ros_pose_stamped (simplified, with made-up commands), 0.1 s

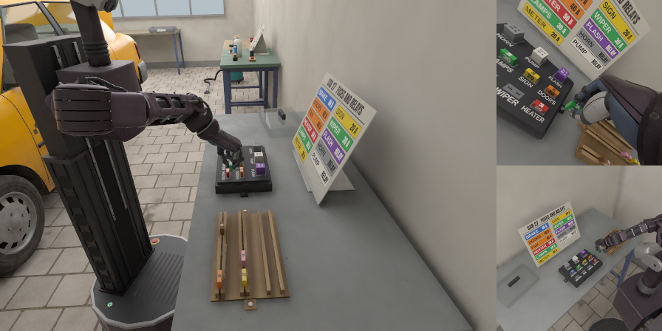R 470 -81 108, 0 0 -100, 96 28 0, 4, tips 12 30 104, 20 47 106, 5 48 105, -9 35 47, -18 35 43. Base. Camera 698 -755 526, -22 83 -51, 97 24 -2
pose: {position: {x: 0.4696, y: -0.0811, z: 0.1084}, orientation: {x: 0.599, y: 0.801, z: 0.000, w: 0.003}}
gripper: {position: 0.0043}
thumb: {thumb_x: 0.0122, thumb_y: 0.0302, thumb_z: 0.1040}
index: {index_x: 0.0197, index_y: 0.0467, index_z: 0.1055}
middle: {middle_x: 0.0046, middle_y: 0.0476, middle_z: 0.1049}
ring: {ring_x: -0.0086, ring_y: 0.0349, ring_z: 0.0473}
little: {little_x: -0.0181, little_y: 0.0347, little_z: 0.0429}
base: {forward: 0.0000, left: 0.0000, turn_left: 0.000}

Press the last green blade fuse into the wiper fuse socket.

pose: {position: {x: 0.4504, y: -0.0315, z: 0.1082}, orientation: {x: 0.599, y: 0.801, z: 0.000, w: 0.001}}
gripper: {position: 0.0000}
thumb: {thumb_x: 0.0135, thumb_y: 0.0431, thumb_z: 0.0991}
index: {index_x: 0.0184, index_y: 0.0403, index_z: 0.1031}
middle: {middle_x: 0.0049, middle_y: 0.0425, middle_z: 0.1025}
ring: {ring_x: -0.0087, ring_y: 0.0355, ring_z: 0.0468}
little: {little_x: -0.0178, little_y: 0.0347, little_z: 0.0427}
